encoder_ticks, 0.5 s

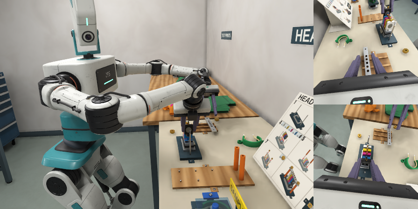R joints 86 37 -82 84 -65 74 -56, 502 -61 118, -10 57 -82, 98 17 0, 35. L joints 82 47 -89 62 -47 67 -77, 602 210 82, 13 -72 -68, -98 -18 0, 44. Torso joints 298. Base. Camera 544 -896 489, -19 93 -30, 98 18 -6
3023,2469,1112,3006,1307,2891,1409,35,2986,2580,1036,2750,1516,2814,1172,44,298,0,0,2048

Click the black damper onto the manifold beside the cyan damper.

3012,2471,1109,3008,1300,2880,1404,0,2986,2580,1036,2750,1517,2814,1172,44,298,0,0,2048
